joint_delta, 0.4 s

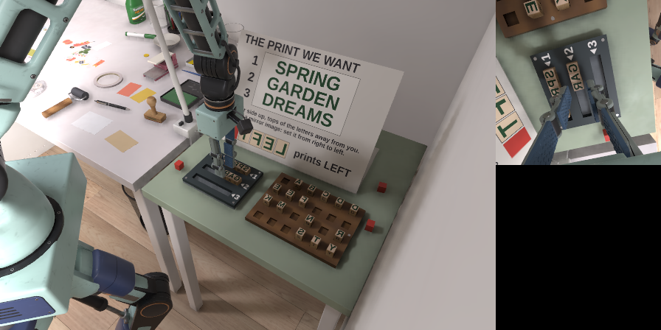R joints -20 40 18 117 -26 27 -78, 382 246 59, 1 0 -100, -71 -70 0, 28. Torso joints 355. Base. Camera 316 -364 673, 14 69 -71, 98 -21 -1

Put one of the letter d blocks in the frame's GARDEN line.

R567513505446521541408500 B500500500
